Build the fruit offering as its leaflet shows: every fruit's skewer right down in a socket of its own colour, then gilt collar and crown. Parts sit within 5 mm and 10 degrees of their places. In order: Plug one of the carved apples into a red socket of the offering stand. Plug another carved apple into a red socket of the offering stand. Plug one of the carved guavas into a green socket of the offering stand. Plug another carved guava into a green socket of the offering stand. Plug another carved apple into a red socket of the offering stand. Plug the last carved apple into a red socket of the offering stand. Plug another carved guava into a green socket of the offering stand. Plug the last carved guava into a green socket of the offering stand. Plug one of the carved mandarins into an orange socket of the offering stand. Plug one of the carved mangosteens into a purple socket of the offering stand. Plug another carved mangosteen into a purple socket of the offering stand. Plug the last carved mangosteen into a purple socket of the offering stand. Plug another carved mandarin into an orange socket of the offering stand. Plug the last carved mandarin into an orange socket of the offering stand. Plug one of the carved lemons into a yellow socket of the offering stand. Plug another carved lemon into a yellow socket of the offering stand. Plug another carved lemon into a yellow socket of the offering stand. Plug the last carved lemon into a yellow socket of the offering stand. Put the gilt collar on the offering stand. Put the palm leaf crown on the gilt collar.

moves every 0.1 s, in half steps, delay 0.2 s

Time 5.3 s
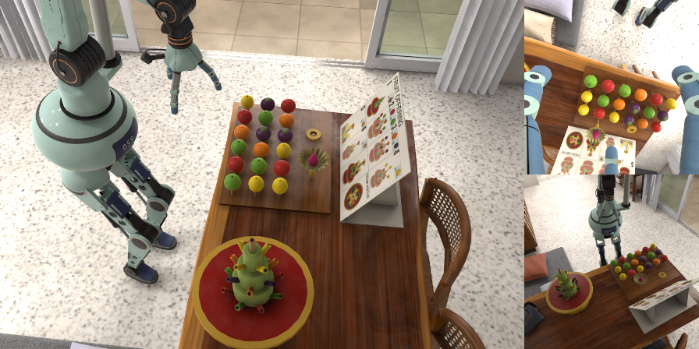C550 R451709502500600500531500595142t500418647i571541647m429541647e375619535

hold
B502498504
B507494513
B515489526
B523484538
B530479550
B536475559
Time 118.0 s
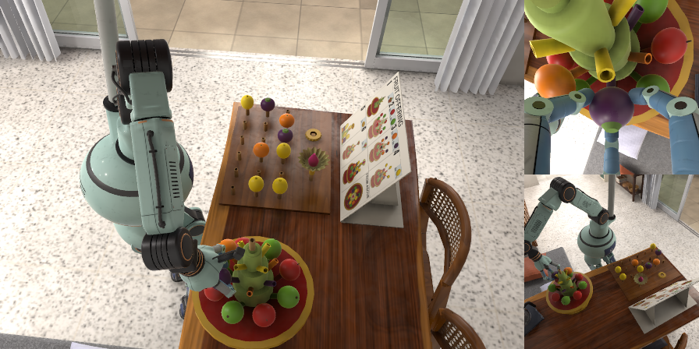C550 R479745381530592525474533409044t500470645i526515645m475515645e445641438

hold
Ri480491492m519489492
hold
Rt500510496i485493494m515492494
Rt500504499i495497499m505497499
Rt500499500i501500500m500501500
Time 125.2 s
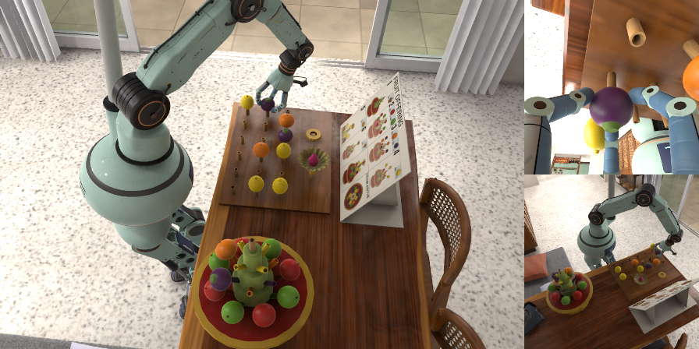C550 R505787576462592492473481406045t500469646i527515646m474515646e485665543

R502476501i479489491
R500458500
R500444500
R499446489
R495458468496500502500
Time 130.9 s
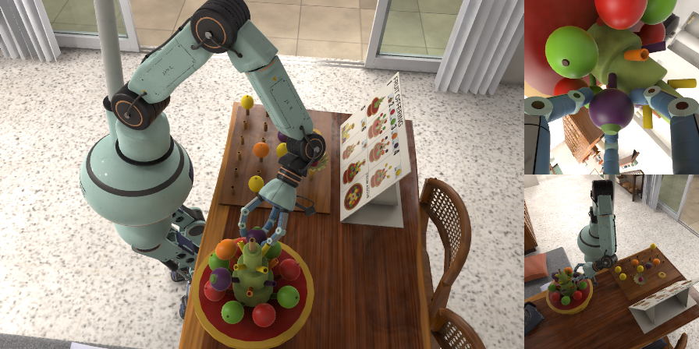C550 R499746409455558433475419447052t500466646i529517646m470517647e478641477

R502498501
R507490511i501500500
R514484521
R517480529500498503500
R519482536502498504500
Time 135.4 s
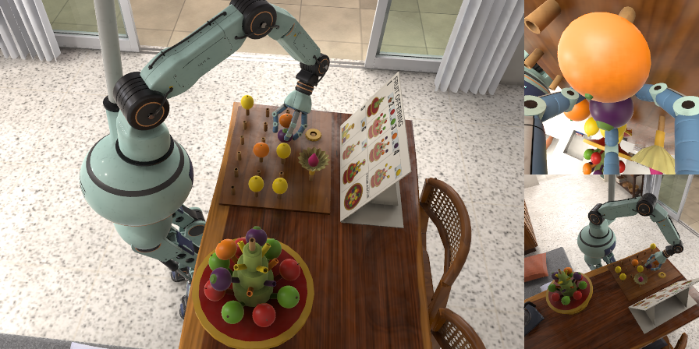C550 R520788538465577447584500446063t500461646i534520647m466520647e493675539

Rt500511500i491494500m510494500
Rt500504500i495497499m506497499
Ri497498500m503498500
Rt500504500i496498500m504498500
Rt500504500
hold
Rt500503499i496498498m505497498
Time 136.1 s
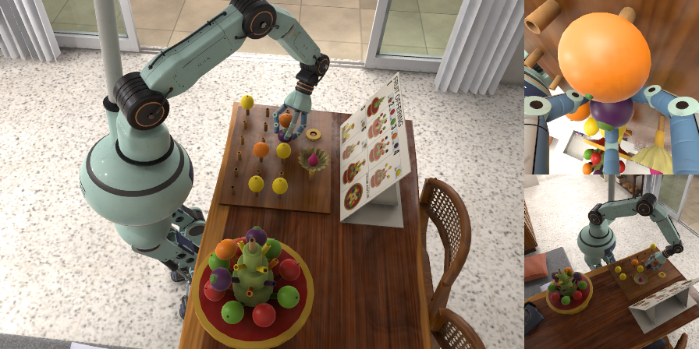C550 R520788538465577447584501446047t500468646i527516647m473516647e493675539

Rt500510497i487493495m513492495
Rt500516494i480488491m521488490
Rt500517494i479488491m521487490
R500492500
R500476500m520488491
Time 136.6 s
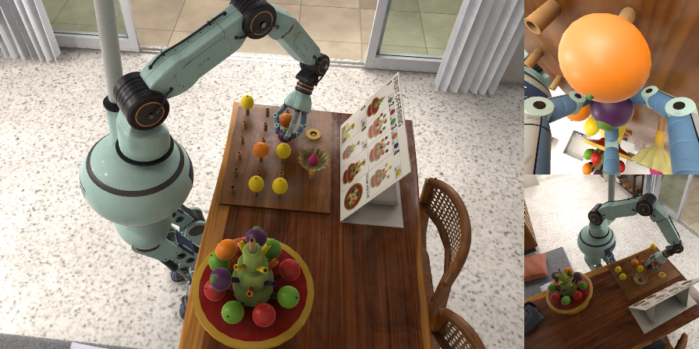C550 R520788538465577447584501446043t500469646i526514646m475515646e493675539

R500454500m520489491
R500432497
R500420477502498504500
R503418446507492508500
R508422417512486510500
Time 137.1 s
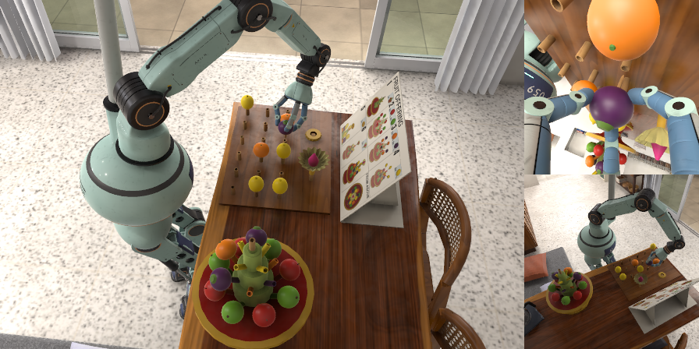C550 R520774536465577447584502446043t500469646i525514646m475514646e489665535

R512430396518482512500
R512442384519480515500
R516450379517480514500
R517458377516482513500
R515464376515482510500
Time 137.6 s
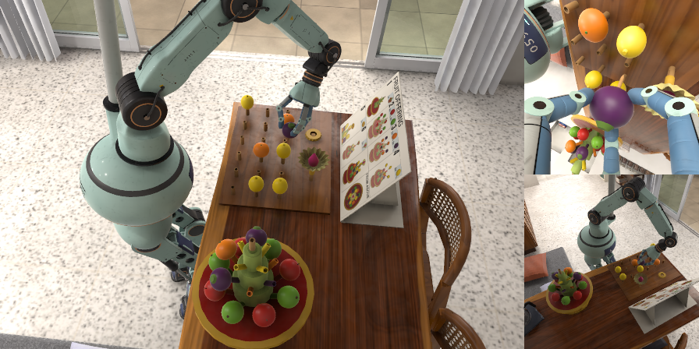C550 R523756509464581454591519463043t500469646i525514646m475514646e484648516

R515470373514482509500
R515472373514484509500
R516476372514484509500
R515480370512484507500
R511482370512484507500
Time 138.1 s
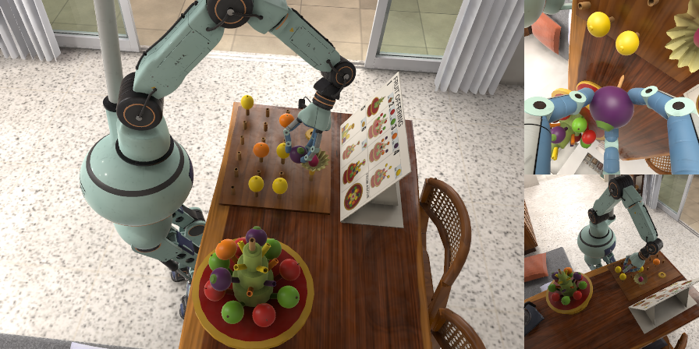C550 R528748475464585461593531481043t500469646i525514646m475514646e481642499

R508482370512482507500
R506484371512482507500
R505486367512484507500
R501488369512484507500
R496488368513482506500
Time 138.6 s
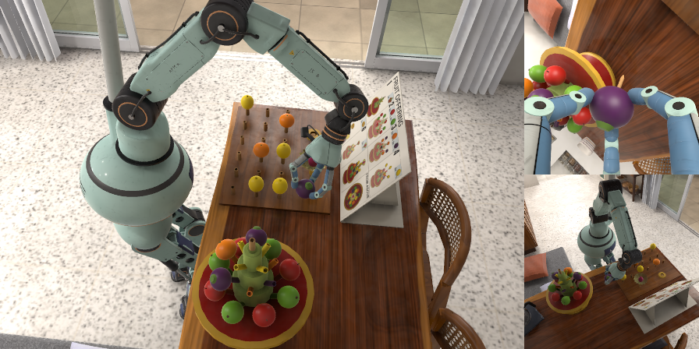C550 R530743440463587467592539500043t500469646i525514646m475514646e482643482

R492488370513482506500
R489488370513482506500
R484488371513482506500
R480486373513480506500
R473486375516480505500t500517494i481488491m519488492
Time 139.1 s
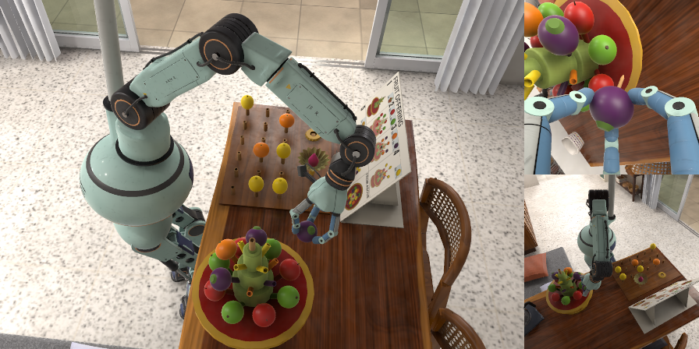C550 R528740404463589473588543520043t500469646i525514646m475514646e483650464

R467486378516480505500
R468490400512482504500
R471494430506488502500
R479498462502494501500
R489504488500498500500
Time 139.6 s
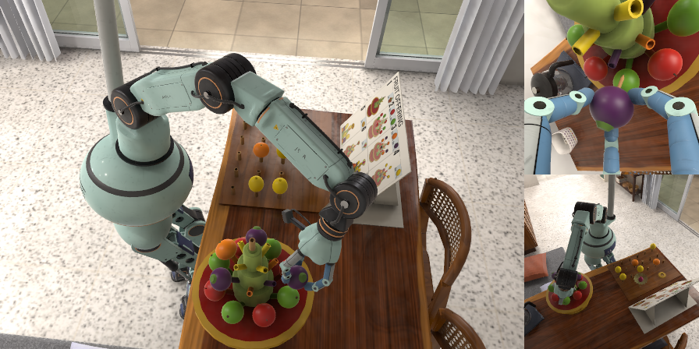C550 R521737376463591479581542540043t500469646i525514646m475514646e482660447

R496504502
hold
hold
hold
R496510502503498505500
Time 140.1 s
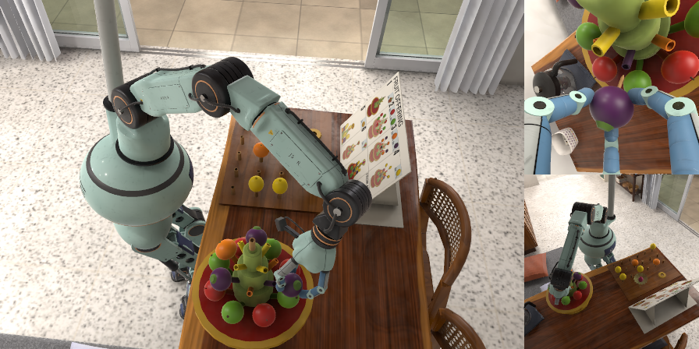C550 R519737375463591479581542540043t500469646i525514646m475514646e481660446

R489518507505498509500
R487520510504500508500
R486518511
R486518511
R486518511
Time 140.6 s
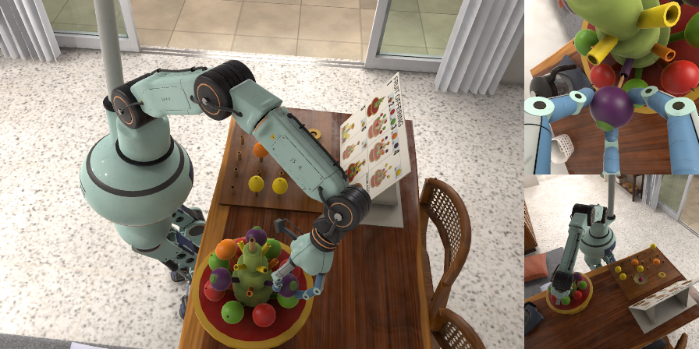C550 R516741376459589481579545542043t500469646i525514646m475514646e481660446

R488516508
R492510507
R495506503
R495506503
hold
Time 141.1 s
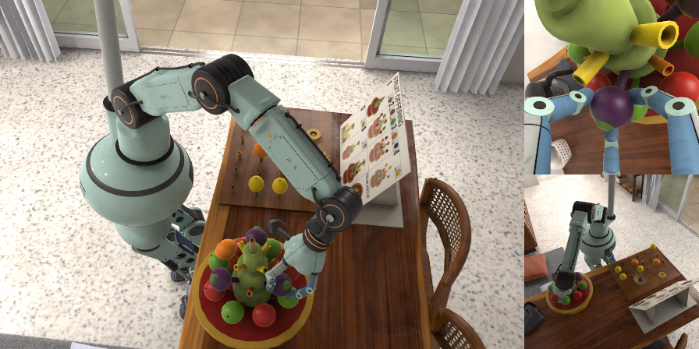C550 R513745378459589481579545542043t500469646i525514646m475514646e480658447

hold
Rt500513495i486490494m515491494
Rt500504499i495497499m505497499
Rt500499500i501501500m499500500
Rt500497500i503502500m498502500
Rt500495500i504502500m496502500
Rt500492500i509505500m492505500
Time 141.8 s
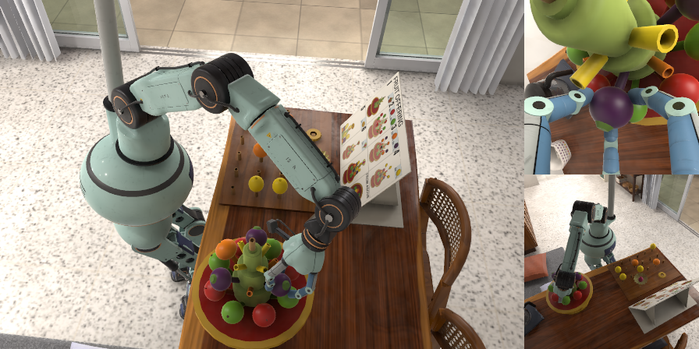C550 R513745379459589481579545542046t500468646i526515646m473515646e480658447

Rt500494500i507504500
Rt500497500m496503500
R502498501i502501500
R507486503
R515470507
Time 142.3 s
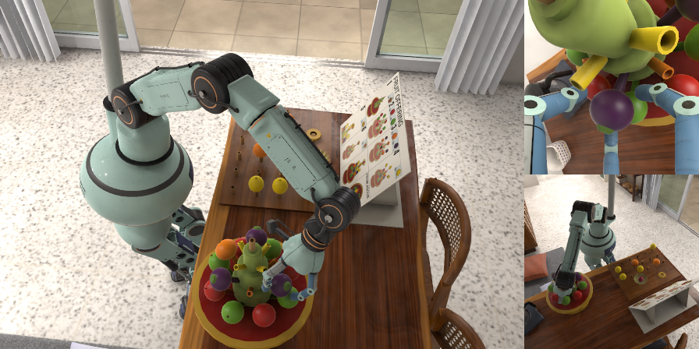C550 R513745379459589481579545542064t500460646i534520646m465519646e480658447

R523452519501500498500
R529442537500502497500
R530450568496504492500
R526466601496506486500
R515484621494508482500
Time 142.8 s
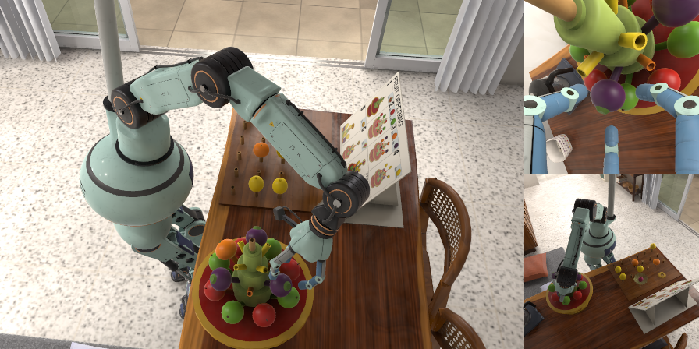C550 R518735385460590481580544541064t500460646i534520646m465520646e480652454

R507496624494508479500
R502506628495508478500
R498512627495510478500
R493516626495510481500
R490518623497508482500
